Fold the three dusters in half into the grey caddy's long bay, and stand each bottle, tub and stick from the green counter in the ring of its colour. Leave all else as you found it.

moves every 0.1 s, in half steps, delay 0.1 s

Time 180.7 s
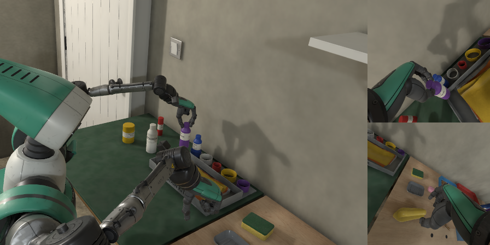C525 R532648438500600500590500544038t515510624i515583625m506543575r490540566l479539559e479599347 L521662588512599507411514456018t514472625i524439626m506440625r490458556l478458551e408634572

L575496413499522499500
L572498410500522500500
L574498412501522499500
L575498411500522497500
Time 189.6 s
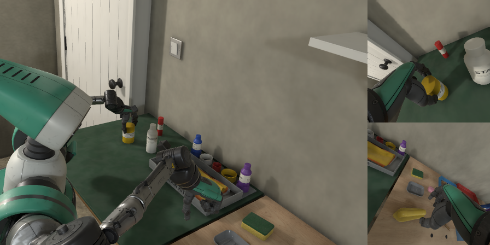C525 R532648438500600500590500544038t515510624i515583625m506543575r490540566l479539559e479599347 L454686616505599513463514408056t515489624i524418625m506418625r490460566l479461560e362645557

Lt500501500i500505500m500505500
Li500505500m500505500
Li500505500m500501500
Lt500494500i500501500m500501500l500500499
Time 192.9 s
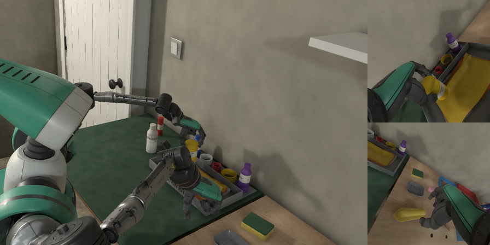C525 R532648438500600500590500544038t515510624i515583625m506543575r490540566l479539559e479599347 L529673566513599504406513470047t515486624i523425625m506424625r490458556l478458551e416635572

L608502481500532497500e604496471
L610502482500530497500e599500462
L602500484500528497500
L592500485501526499500
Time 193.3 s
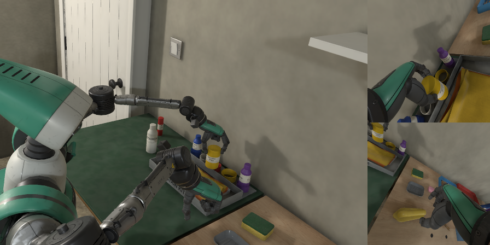C525 R532648438500600500590500544038t515510624i515583625m506543575r490540566l479539559e479599347 L552674562513599501401513492047t515486624i523425625m506424625r490458556l478458551e437634566

L567500490501520499500
L543498493500512497500
L520498501
Lt500482498i500508499r500499499
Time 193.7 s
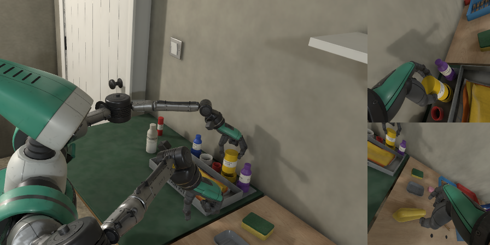C525 R532648438500600500590500544038t515510624i515583625m506543575r490540566l479539559e479599347 L567674559513599499401513507047t515486624i523425625m506424625r490458556l478458551e453636556

L498496504501500499500
hold
hold
L496504501503500497500
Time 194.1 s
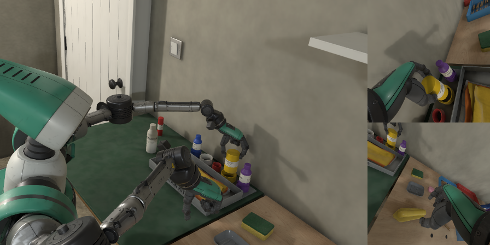C525 R532648438500600500590500544038t515510624i515583625m506543575r490540566l479539559e479599347 L568674559514599499401514507047t515486624i524425625m506424625r490457556l478458550e454636556

L494514503506500497500
L496526501
L499532499
L499532499
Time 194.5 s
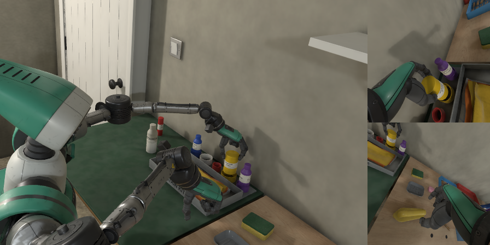C525 R532648438500600500590500544038t515510624i515583625m506543575r490540566l479539559e479599347 L567678559515599502401515508047t514486625i524425625m506424625r490457556l478458550e453638557

L500528500
L499522501
L497516500
L499508499
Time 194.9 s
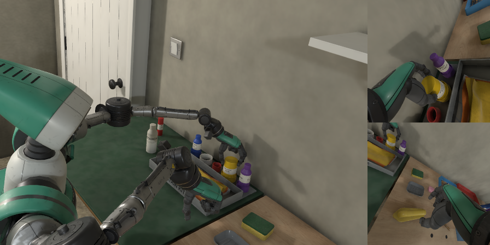C525 R532648438500600500590500544038t515510624i515583625m506543575r490540566l479539559e479599347 L567684559515599501401515508047t515486625i524425625m506424625r490457556l478458550e452640557

L500502500
Lt502482497
hold
Lt502487498i499506499m500507498
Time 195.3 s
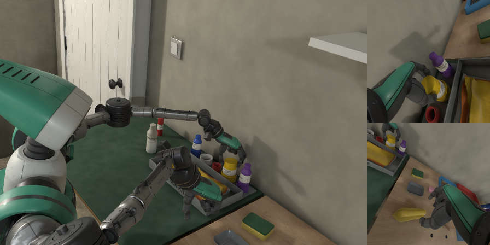C525 R532648438500600500590500544038t515510624i515583625m506543575r490540566l479539559e479599347 L567684559515599501401515508047t515486624i524425625m506424625r490457556l478458550e452640557

Lt500496500i500502500m500502500
L500496500t500501500i500499500m500499500
L500492500t500501500i500499500m500499500
L497486500t500502500i500498500m500498500
L497468500t500502500i500498500m500498500
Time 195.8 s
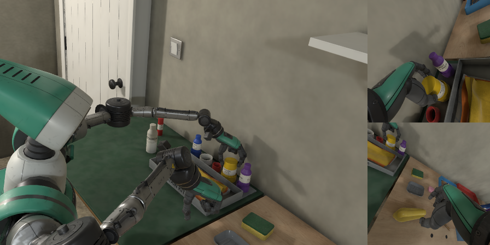C525 R532648438500600500590500544038t515510624i515583625m506543575r490540566l479539559e479599347 L567684559515599501401515508050t515488624i525424625m507422626r490457556l478458550e452640557

L494452503500498497500t500505500i500493500m500494500r500501501l500501501e494474505
L481438518500492497500t500505500i499491500m500493500r500501502l501503503
L462438538501484499500t500503500i499493500r500500505l500501504
L441450560500476500500r500501504l501502504
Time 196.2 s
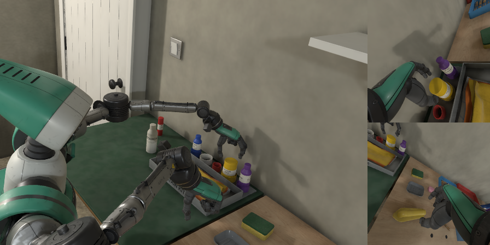C525 R532648438500600500590500544038t515510624i515583625m506543575r490540566l479539559e479599347 L564674562516599502401516504062t515493624i524416626m507416626r490458557l478460552e450636559

L428466573499472499500r500501507l501501505
L422478578500470497500t500499500l501501504
L422486578500468497500r500501505l500500503
L422494578500468497500r500500502
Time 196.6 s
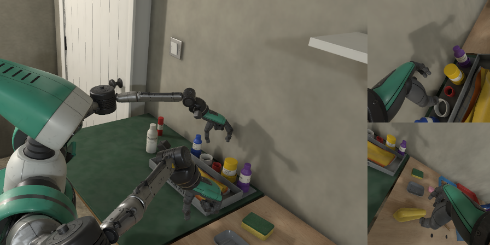C525 R532648438500600500590500544038t515510624i515583625m506543575r490540566l479539559e479599347 L550667577517598506403518484064t515493624i524414625m507414626r490459564l479461558e436633566

L422498578501468499500l500500501e429496520
L422500578501468499500e433500516
L422498578500468497500e435504512
L421502579499468499500
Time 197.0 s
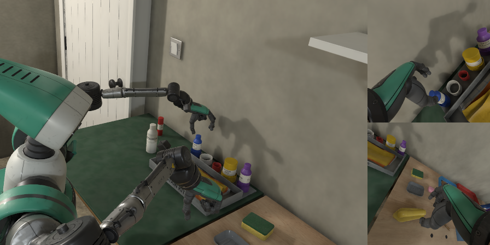C525 R532648438500600500590500544038t515510624i515583625m506543575r490540566l479539559e479599347 L533667593517598510410520462063t515492624i524414625m507414626r490459566l478461559e421633571

L424496580501468499500
L421502579501468499500
L422500578500468497500
L424502580500468497500
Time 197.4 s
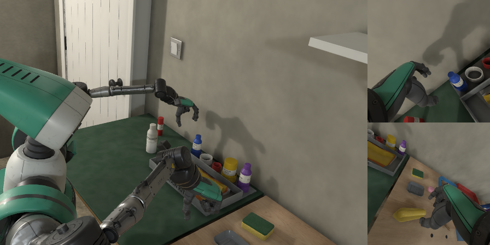C525 R532648438500600500590500544038t515510624i515583625m506543575r490540566l479539559e479599347 L517667610516598514421522442063t515492624i524414625m507414626r490459566l478461559e408635572

L424504580501468499500
L422512578501468499500
L424518577500468497500
L430522571500472497500
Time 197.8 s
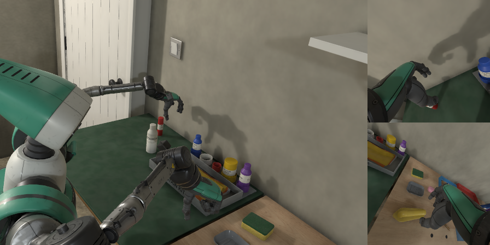C525 R532648438500600500590500544038t515510624i515583625m506543575r490540566l479539559e479599347 L501668626514597518437523426063t515492624i524414625m507414626r490459566l478461559e399637572

L440522562501476499500
L457518545500482500500
L474512527500488500500
L488506511
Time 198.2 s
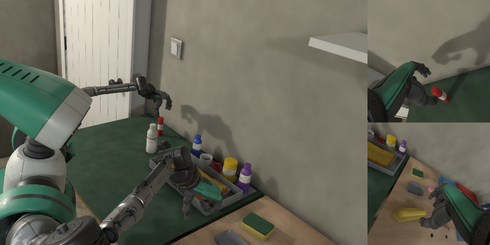C525 R532648438500600500590500544038t515510624i515583625m506543575r490540566l479539559e479599347 L489673638512597520450524417063t515492624i524414625m507414626r490459566l478461559e394638571

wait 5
L501500499
hold
hold
hold
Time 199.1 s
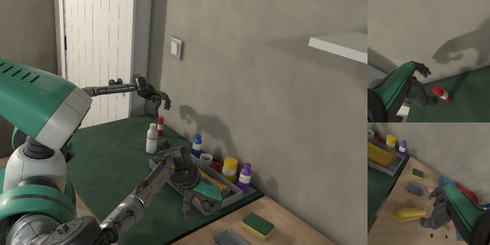C525 R532648438500600500590500544038t515510624i515583625m506543575r490540566l479539559e479599347 L489673639512597521451524416063t515492624i524414625m507414626r490459566l478461559e394638571

L500510500t500495500i500505500m500505500
L501524499
L501536499m500505500
L500540500t500496500i500505500m500505500
L500536500t500496500i500505500m500505500
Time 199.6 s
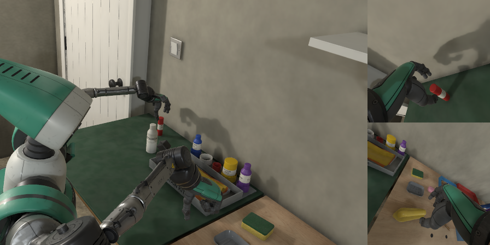C525 R532648438500600500590500544038t515510624i515583625m506543575r490540566l479539559e479599347 L489678638512597521451524416054t515488624i524419626m507419626r490459566l478461559e394639571

L500528500t500496500i500505500m500506500
L501516499t500496500i500505500m500506500
L500506500t500496500i500505500m500506500
Lt500496500i500505500m500506500
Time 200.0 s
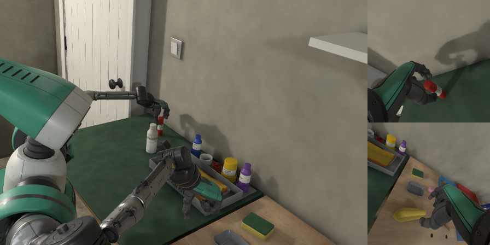C525 R532648438500600500590500544038t515510624i515583625m506543575r490540566l479539559e479599347 L489684638512597521451524416044t515484624i524425626m507426626r490459566l478461559e394639571

Lt500496500i500505500m500506500
Lt500495500i500506500m500506500
Lt500495500i500506500m500506500
Lt500495500i500506500m500506500
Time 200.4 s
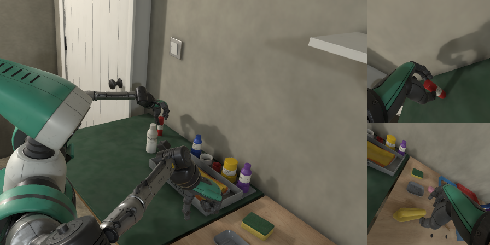C525 R532648438500600500590500544038t515510624i515583625m506543575r490540566l479539559e479599347 L489684639512597521451524416032t515479625i524431626m506433626r490459566l478461559e394639571

Lt500495500i500506500m500506500
Lt500495500i500506500m500503500
Lt500500499i500506500m500501499
Li500506500
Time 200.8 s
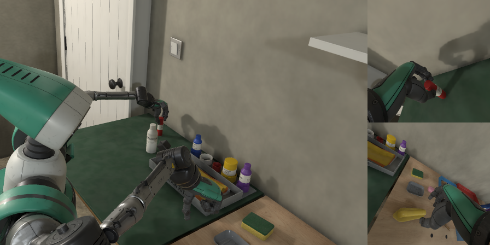C525 R532648438500600500590500544038t515510624i515583625m506543575r490540566l479539559e479599347 L489684639512597521451524416022t515475625i524439626m507437627r490459566l478461559e394639571

Lt500495499i500502499m500504498
Lt501487498i499502498m500506498r500500499l501499499
Lt501483497i499503498m499507498r500500497l501499497
Lt501485497
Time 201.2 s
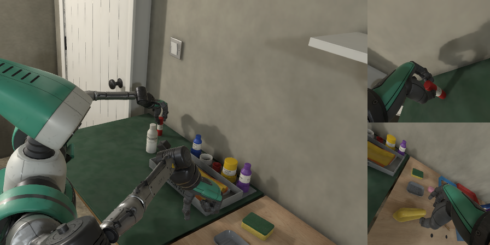C525 R532648438500600500590500544038t515510624i515583625m506543575r490540566l479539559e479599347 L489684639512597521451524416020t515475624i524441625m507438625r490459566l479461559e394639571

Li499505498m499508497r500500497
L499488499i499506498r500500497l500500498
L500472497t500487497m500509497l500500498
L505448490r500500497l500499498
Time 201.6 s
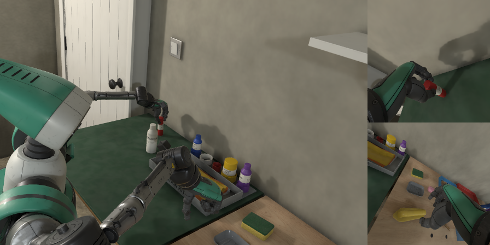C525 R532648438500600500590500544038t515510624i515583625m506543575r490540566l479539559e479599347 L489683638512597521451524416019t516473625i524441625m506438626r490459562l479460555e394639571

L512434481500504500500r500500497l500499498
L530442456500510500500t500485496l500499498
L546460432500514500500r500499497l500499498
L558478416500518500500t500484495i499506498m500509496l500499498
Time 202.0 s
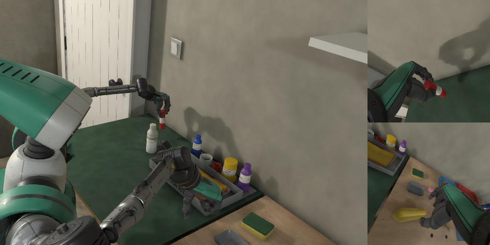C525 R532648438500600500590500544038t515510624i515583625m506543575r490540566l479539559e479599347 L492672634513597521448524418019t516473625i524442625m506438626r490459559l478459553e394638571

L561488413500518500500t500482495m500510496
L560492411500518500500r500499499
L558492410500520500500
L554492408500520500500r499499499
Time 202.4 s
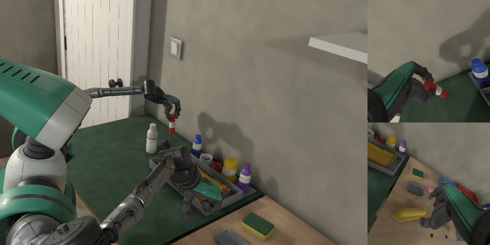C525 R532648438500600500590500544038t515510624i515583625m506543575r490540566l479539559e479599347 L504669616515597519438524425018t516473624i524442625m507438626r490458557l478458551e398638572

Re500502500 L551496405500520500500e527490502
L553498404500520500500
L555496407500520500500
L561500410499522501500
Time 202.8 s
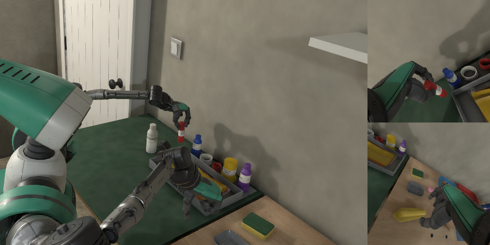C525 R532648438500600500590500544038t515510624i515583625m506543575r490540566l479539559e479599347 L516668597518597517428525435018t515473624i524442625m507438626r489458556l478458551e404636572

L565500414499522501500
L568500417499522499500
L572500422499520499500e565486491
L581504438500518500500
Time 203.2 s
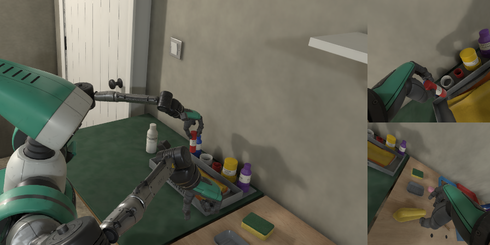C525 R532648438500600500590500544038t515510624i515583625m506543575r490540566l479539559e479599347 L529668578520597514419524447018t515473624i524442625m507438626r489458556l478458551e416635572

L592506458500516500500
L590514487500510500500
L580514510500506497500
L557512517500502497500
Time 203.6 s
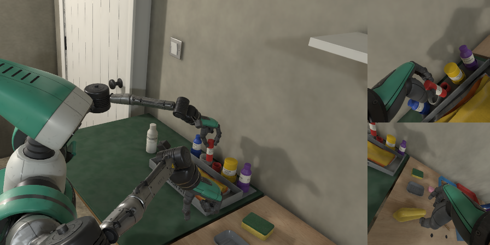C525 R532648438500600500590500544038t515510624i515583625m506543575r490540566l479539559e479599347 L550670570521597511413523456018t515473624i524442625m507438626r489458556l478458551e435633567

L533508515
L515502510
hold
hold
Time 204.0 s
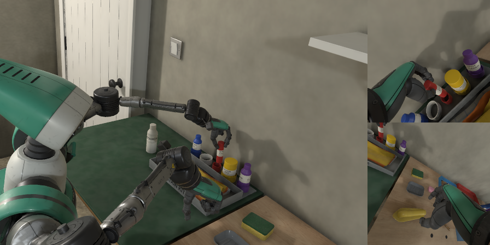C525 R532648438500600500590500544038t515510624i515583625m506543575r490540566l479539559e479599347 L556672572521597511413524457018t515473624i524442625m507438626r489458556l478458551e440634565

hold
hold
hold
L499498501
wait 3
L497502500503500503500
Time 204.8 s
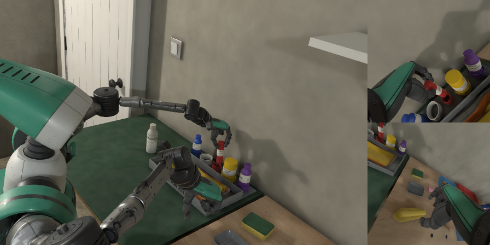C525 R532648438500600500590500544038t515510624i515583625m506543575r490540566l479539559e479599347 L556672572522597511413524457018t515473624i524442625m507438626r489458556l478458551e439634565

L499506499503500506500
L499514496504500507500e511492495
L497522497504500507500
L499528499503500506500
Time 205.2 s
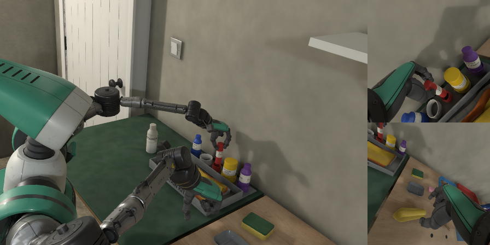C525 R532648438500600500590500544038t515510624i515583625m506543575r490540566l479539559e479599347 L556674572518598513412522457018t515473624i524442625m507438626r489458556l478458551e441633564

L499532499
L500528500
L500524500
L500518500
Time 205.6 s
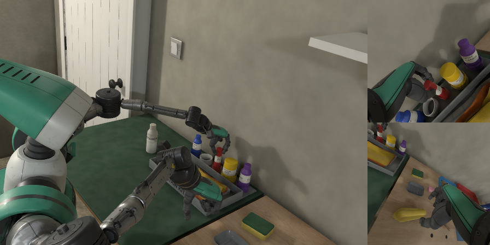C525 R532648438500600500590500544038t515510624i515583625m506543575r490540566l479539559e479599347 L556681572516598514412520457018t515473624i524442625m507438626r489458556l478458551e441635564

L499514499
L499508499
hold
L500504500
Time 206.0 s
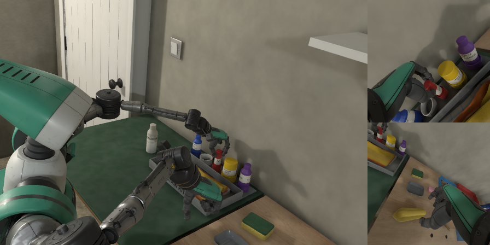C525 R532648438500600500590500544038t515510624i515583625m506543575r490540566l479539559e479599347 L556682572516598514412521457018t515473624i524442625m507438626r489458556l478458551e441636564

hold
Lt501487497i499504499m499508497
L500502500t500496499i500502500m500503499
L497500500t500501500i500499500m500499500
L497498500t500501500i500499500
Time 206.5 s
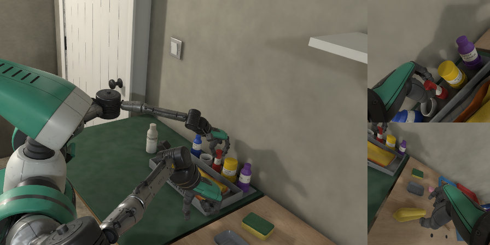C525 R532648438500600500590500544038t515510624i515583625m506543575r490540566l479539559e479599347 L556682572516598514412521457019t515474625i524441625m507438626r489458556l478458551e441636564

L497492500t500502500i500498500m500498500
L499478499500500497500t500502500i500497500m500498500
L497464500t500505500i500493500m500493500r500501501l500501501
L481448506500496500500t500509500i500487500m500489499r501503503l500500503
